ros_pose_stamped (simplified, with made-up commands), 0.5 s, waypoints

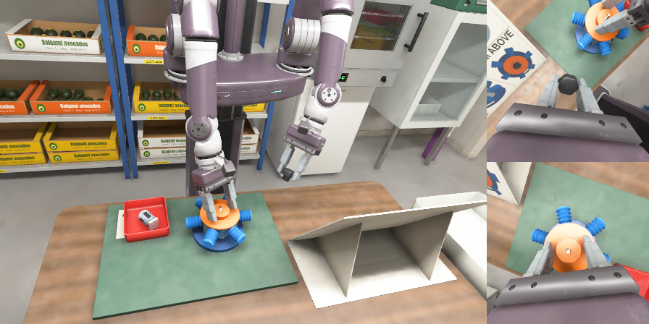R 403 -199 101, 39 14 -91, 33 -94 0, 58. L 389 -2 168, 19 -39 -90, -91 -42 -1, 36. Base. Camera 876 -433 656, -69 40 -60, 42 90 12
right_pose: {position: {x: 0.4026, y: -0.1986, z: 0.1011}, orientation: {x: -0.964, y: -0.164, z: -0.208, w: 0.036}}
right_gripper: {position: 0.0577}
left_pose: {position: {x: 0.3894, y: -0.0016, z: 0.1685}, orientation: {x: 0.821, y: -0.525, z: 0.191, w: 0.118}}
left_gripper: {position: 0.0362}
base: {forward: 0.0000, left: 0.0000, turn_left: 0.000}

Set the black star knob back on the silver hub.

right_pose: {position: {x: 0.3981, y: -0.2014, z: 0.1249}, orientation: {x: -0.965, y: -0.154, z: -0.208, w: 0.038}}
right_gripper: {position: 0.0599}
left_pose: {position: {x: 0.3896, y: -0.0017, z: 0.1685}, orientation: {x: 0.821, y: -0.525, z: 0.191, w: 0.117}}
left_gripper: {position: 0.0004}
base: {forward: -0.0001, left: -0.0001, turn_left: 0.000}
